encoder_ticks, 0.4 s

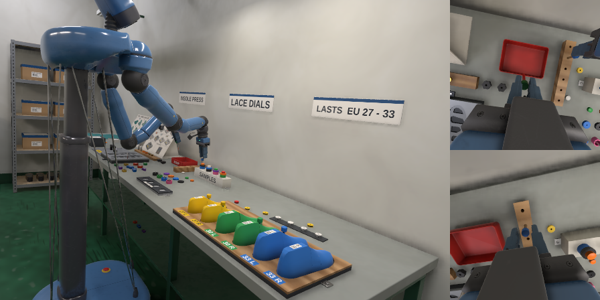R joints -29 53 43 -4 -90 29, 660 94 97, 14 0 -99, 0 -100 0, 28. L joints 4 16 121 0 -113 -4, 548 251 174, 41 3 -91, 1 -100 -3, 16. Torso joints 696. Base. Camera -380 -1532 436, 59 79 -15, 81 -58 9
1713,2651,2540,2003,1029,2381,28,2095,2226,3430,2045,766,2001,16,696,0,0,2048

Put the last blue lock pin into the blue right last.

1714,2653,2503,2004,1066,2384,28,2095,2226,3430,2045,766,2001,0,696,0,0,2048
